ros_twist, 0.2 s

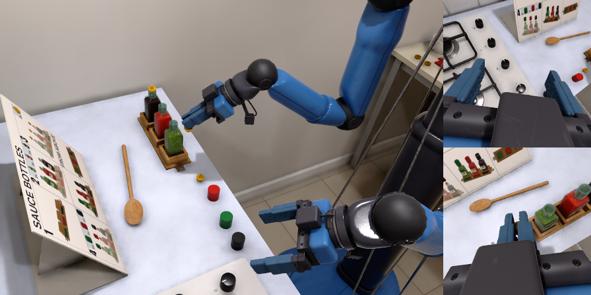R 467 -426 188, 63 -43 -64, -56 -83 0, 8. L 613 -17 273, 51 -65 -57, -79 -62 0, 94. Base. Camera 971 212 876, -51 -51 -69, -76 64 8

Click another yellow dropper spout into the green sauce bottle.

right_twist: {linear: {x: -0.008, y: -0.211, z: -0.021}, angular: {x: 0.02, y: -0.01, z: -0.12}}
right_gripper: {position: 0.000}
left_twist: {linear: {x: 0.000, y: 0.000, z: 0.000}, angular: {x: 0.00, y: 0.00, z: 0.00}}
left_gripper: {position: 0.094}
cmd_vel: {linear: {x: 0.000, y: 0.000}, angular: {z: 0.00}}
